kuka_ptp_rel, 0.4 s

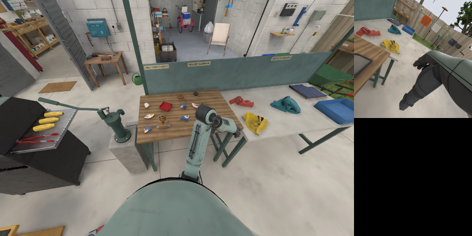R joints 22 21 126 -41 -115 41, 490 -299 267, 12 -11 -99, 0 -99 11, 115, tips 19 -13 148, 27 125 149, 5 126 150, -16 126 145. Torso joints 713. Base. Camera 104 -5 842, 67 -5 -74, -7 -100 0

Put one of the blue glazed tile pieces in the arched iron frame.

PTP_REL {A1 0.24, A2 -0.20, A3 0.79, A4 0.10, A5 -0.26, A6 -0.34}
SET_base({forward 71.2, left 0.0, turn_left 0.00})
